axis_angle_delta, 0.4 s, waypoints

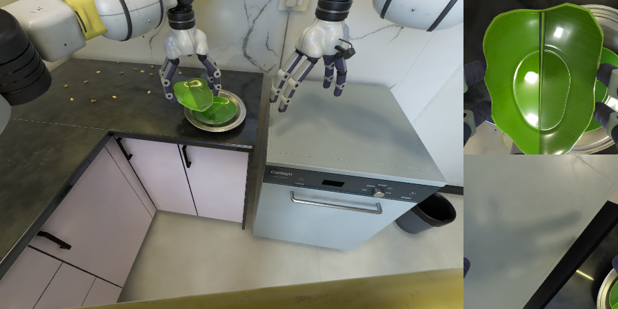R 772 -329 1012, 0 0 -100, -31 95 0, 202, tips 29 -117 235, 29 117 235, -29 116 235, -29 -116 235. L 909 85 959, -1 0 -100, 25 -97 -1, 139, tips 29 83 234, 29 -82 235, -29 -79 234, -29 84 235. Camera 148 -7 1428, 66 -6 -75, -9 -100 0

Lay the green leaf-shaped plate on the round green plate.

right position: 0.0 0.0 0.0; rotation: 0.47 -0.88 0.04 0.3; thumb: 0.0 0.0 0.0; index: 0.0 0.0 0.0; middle: 0.0 0.0 0.0; ring: 0.0 0.0 0.0
left position: -0.6 -7.2 -1.4; rotation: -0.03 -0.02 1.00 3.8; gripper: 12.4; thumb: 0.0 -0.7 0.0; index: 0.0 1.0 0.0; middle: 0.0 1.2 0.0; ring: 0.0 -1.1 0.1
